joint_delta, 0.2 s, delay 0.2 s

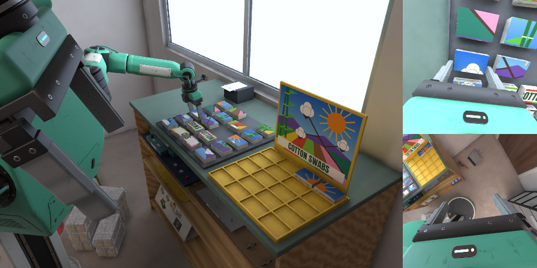R joints -1 122 46 114 -47 87 -151, 408 -297 520, 35 19 -92, 30 -95 -8, 110. L joints 99 116 -111 101 -101 70 -153, 287 741 33, 12 10 -99, 62 -78 0, 80. Torso joints 612. Base. Camera 537 -505 673, -15 84 -51, 99 15 -5

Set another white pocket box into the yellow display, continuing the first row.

L498500502503496500505494 B500500500
